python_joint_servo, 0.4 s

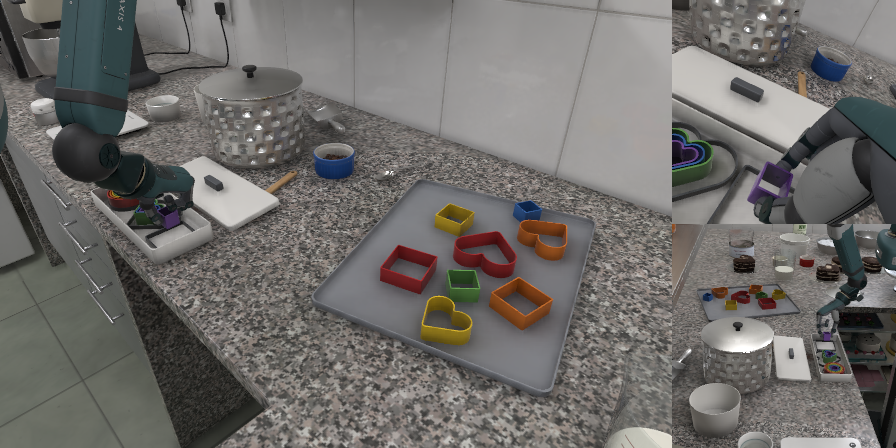R joints -37 73 136 -72 34, 310 230 59, -7 37 -93, 98 19 0, 11, tips 15 28 124, 15 64 125, 6 43 68. Torso joints 906. Base. Camera 190 -519 498, 43 71 -56, 84 -53 -3
arm.servo_j([-0.650, 1.273, 2.379, -1.249, 0.592])
arm.gripper.move(0.011)
arm.move_thumb(0.015, 0.028, 0.124)
arm.move_index(0.015, 0.064, 0.125)
arm.move_middle(0.006, 0.043, 0.068)
torso.move(0.906)
base.move(0.000, 0.000, 0.000)

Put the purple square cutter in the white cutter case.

arm.servo_j([-0.648, 1.295, 2.351, -1.218, 0.626])
arm.gripper.move(0.000)
arm.move_thumb(0.016, 0.032, 0.123)
arm.move_index(0.015, 0.060, 0.125)
